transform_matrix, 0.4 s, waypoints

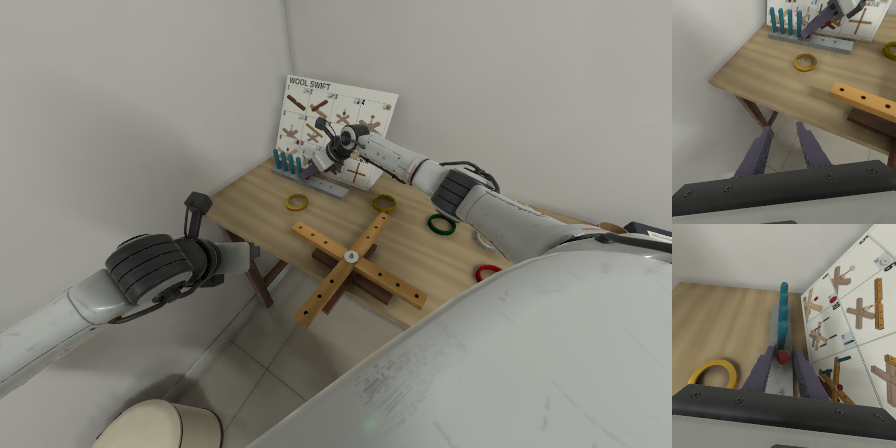R 759 -306 39, 66 26 -70, 37 -93 0, 38. L 504 -20 74, 56 -32 -77, -50 -87 0, 46. Base. Head -32 47. Camera 138 -42 488, 58 -36 -73, -52 -85 0
right matrix: 0.649 0.371 0.664 0.759 0.261 -0.929 0.264 -0.306 0.715 0.002 -0.700 0.039; gripper: 0.038
left matrix: 0.665 -0.496 0.558 0.504 -0.381 -0.868 -0.317 -0.020 0.642 -0.002 -0.767 0.074; gripper: 0.046
base: 0.000 0.000 0.000
head: -0.550 0.818

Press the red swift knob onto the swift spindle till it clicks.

right matrix: 0.645 0.377 0.665 0.759 0.261 -0.926 0.272 -0.307 0.718 -0.002 -0.696 0.038; gripper: 0.017
left matrix: 0.659 -0.508 0.555 0.504 -0.391 -0.861 -0.324 -0.020 0.643 -0.003 -0.766 0.074
head: -0.548 0.818
